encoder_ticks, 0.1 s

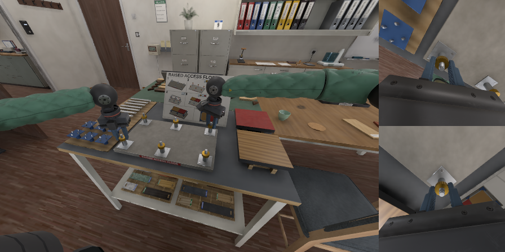R joints 104 27 -102 107 -81 80 110, 707 23 51, 1 0 -100, 54 84 0, 29. L joints 110 85 -106 134 94 -91 -111, 520 429 52, 0 0 -100, 35 -94 0, 30. Torso joints 520. Base. Camera 147 22 454, 78 17 -60, 21 -98 0
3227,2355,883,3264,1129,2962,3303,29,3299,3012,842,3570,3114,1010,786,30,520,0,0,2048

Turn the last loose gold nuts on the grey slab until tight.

3245,2351,862,3265,1141,2947,3601,20,3308,3012,833,3571,3113,1008,486,20,520,0,0,2048
